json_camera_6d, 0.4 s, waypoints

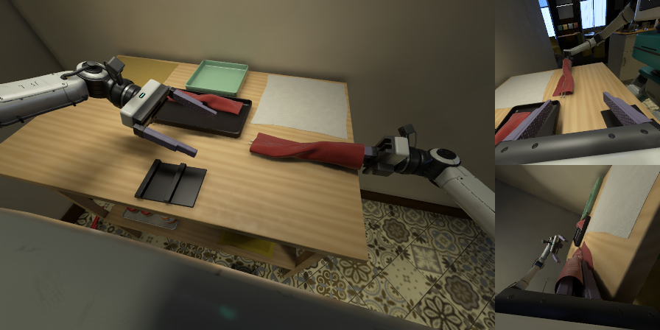R 206 -39 512, -97 -15 22, 14 41 90, 15. L -115 -85 483, 89 41 20, -24 79 -56, 126. Base. Head 14 54. Camera 423, 0 -58 -81
{"right": {"position": [0.206, -0.039, 0.512], "rotation": [0.221, -0.898, 0.379, 0.138, 0.414, 0.900], "gripper": 0.015}, "left": {"position": [-0.115, -0.085, 0.483], "rotation": [0.393, -0.451, -0.802, -0.239, 0.792, -0.562], "gripper": 0.126}, "base": [0.000, 0.000, 0.000], "head": [0.251, 0.948]}

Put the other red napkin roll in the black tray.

{"right": {"position": [0.206, -0.039, 0.512], "rotation": [0.221, -0.899, 0.378, 0.138, 0.413, 0.900], "gripper": 0.015}, "left": {"position": [-0.080, -0.082, 0.483], "rotation": [0.556, -0.368, -0.746, -0.240, 0.788, -0.567], "gripper": 0.117}, "base": [0.000, 0.000, 0.000], "head": [0.251, 0.948]}
